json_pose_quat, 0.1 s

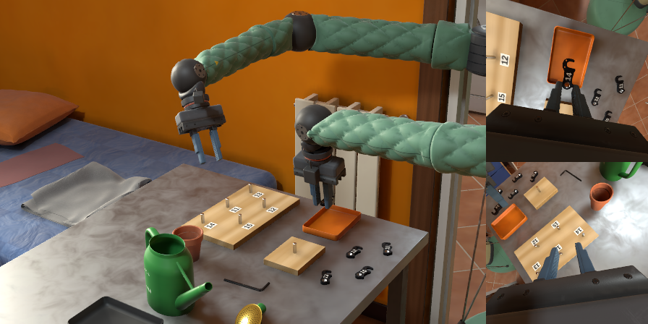R 935 -180 157, -3 57 -82, 100 6 0, 32. L 733 25 90, -15 -9 -98, -56 83 1, 20. Camera 1500 1529 961, -32 -85 -41, -93 37 -3
{"right": {"position": [0.935, -0.180, 0.157], "rotation": [0.218, -0.655, -0.693, -0.205], "gripper": 0.032}, "left": {"position": [0.733, 0.025, 0.090], "rotation": [0.088, 0.290, -0.953, 0.022], "gripper": 0.020}}

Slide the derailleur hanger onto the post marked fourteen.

{"right": {"position": [0.935, -0.164, 0.151], "rotation": [0.217, -0.656, -0.693, -0.206]}, "left": {"position": [0.777, 0.000, 0.095], "rotation": [0.080, 0.396, -0.914, 0.035], "gripper": 0.000}}
